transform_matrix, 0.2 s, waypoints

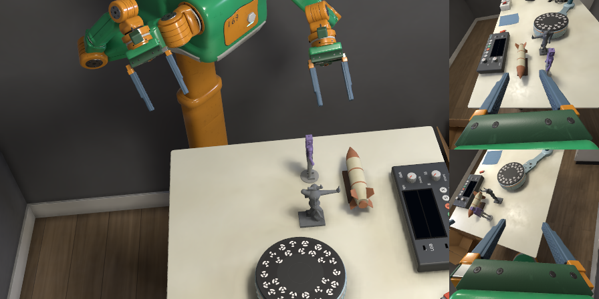R 201 -342 280, 66 -17 -73, -50 -83 -26, 80. L 452 -18 175, 64 -51 -57, -66 -75 -6, 66. Camera 1197 -1054 1353, -52 45 -72, 73 68 -10
right matrix: 0.561 -0.501 0.659 0.201 -0.539 -0.825 -0.169 -0.342 0.629 -0.260 -0.733 0.280; gripper: 0.080
left matrix: 0.398 -0.657 0.640 0.452 -0.419 -0.751 -0.510 -0.018 0.816 -0.065 -0.574 0.175; gripper: 0.066

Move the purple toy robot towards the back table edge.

right matrix: 0.561 -0.499 0.660 0.201 -0.538 -0.826 -0.168 -0.342 0.629 -0.261 -0.732 0.280
left matrix: 0.434 -0.686 0.584 0.421 -0.440 -0.727 -0.527 -0.085 0.786 -0.028 -0.618 0.162
